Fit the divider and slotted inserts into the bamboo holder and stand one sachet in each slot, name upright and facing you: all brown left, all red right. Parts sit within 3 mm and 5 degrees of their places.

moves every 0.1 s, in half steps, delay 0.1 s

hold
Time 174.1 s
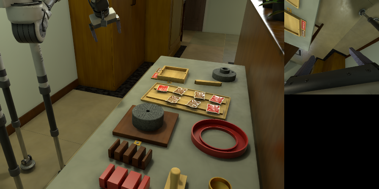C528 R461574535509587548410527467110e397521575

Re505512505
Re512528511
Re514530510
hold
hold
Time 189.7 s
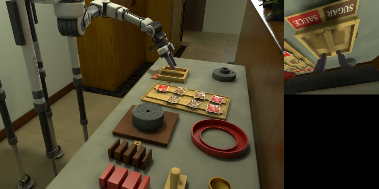C528 R547615549549585483534500594036e445547609

R476434424500502500540e517452488
R471462404500502500534
R468484397
R467496393
R467500393
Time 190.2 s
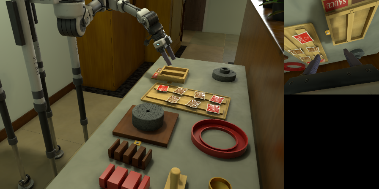C528 R539605525549585483535499594076e455539605

R466500390498502501500e572492469
R465500392
R465500392
R466500390
R466500390500502500500
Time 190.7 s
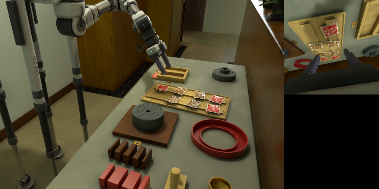C528 R529605493549585482535500594078e477538592

R465500392
R465500392
R465500392
R465500392498502500500e573496391
R465500392
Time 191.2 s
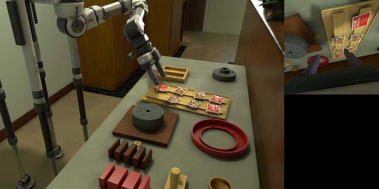C528 R520605468548585481536500593078e499538567

R467500393
R465500392500502500500
R465500392
R465498392
R465498392e519502377
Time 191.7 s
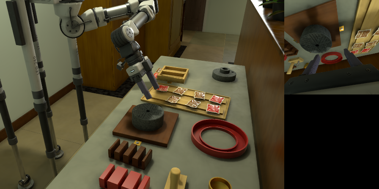C528 R510605436549585481537500593078e511539535

R465500392498502500500e508502378
R465500392e502504387
R465500394500502500500
R465498394
R465498392
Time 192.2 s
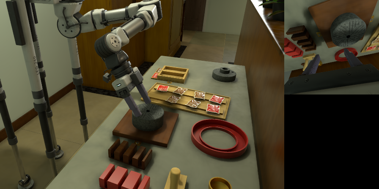C528 R502605411548585480538500592078e510541504

R465498392498502500500e473508396
R465500392e466508399
R465500392e459510401
R465500394e454516404
R467500395498502500500e447514406
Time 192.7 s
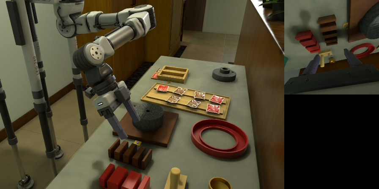C528 R493605383549585480539500592078e500544476

R467504395e442514411
R470526406
R477548426500502500500
R488558456
R496550483498502500500
